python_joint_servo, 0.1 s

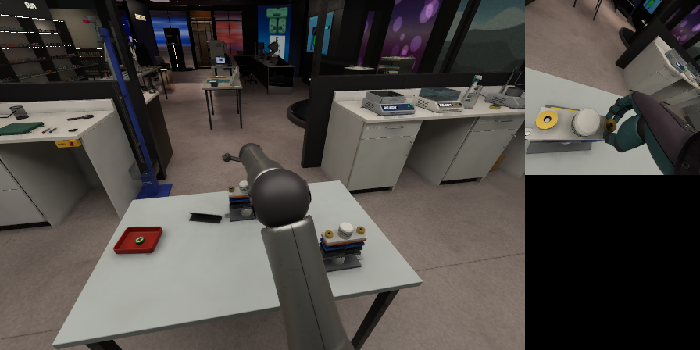R joints -8 40 -13 66 -14 43 39, 725 -35 152, 0 0 -100, 86 -51 0, 20, tips 15 30 124, 24 65 125, 6 65 125, -10 41 57, -22 41 52. Torso joints 587. Base. Camera 29 131 673, 81 -22 -54, -26 -97 0
arm.servo_j([-0.147, 0.691, -0.228, 1.159, -0.252, 0.753, 0.677])
arm.gripper.move(0.020)
arm.move_thumb(0.015, 0.030, 0.124)
arm.move_index(0.024, 0.065, 0.125)
arm.move_middle(0.006, 0.065, 0.125)
arm.move_ring(-0.010, 0.041, 0.057)
arm.move_little(-0.022, 0.041, 0.052)
torso.move(0.587)
base.move(0.000, 0.000, 0.000)

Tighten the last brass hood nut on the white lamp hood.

arm.servo_j([0.050, 0.659, 0.001, 1.199, -0.157, 0.649, 0.249])
arm.gripper.move(0.028)
arm.move_thumb(0.013, 0.025, 0.124)
arm.move_index(0.024, 0.070, 0.125)
arm.move_middle(0.006, 0.069, 0.125)
arm.move_ring(-0.010, 0.042, 0.057)
arm.move_little(-0.022, 0.040, 0.052)
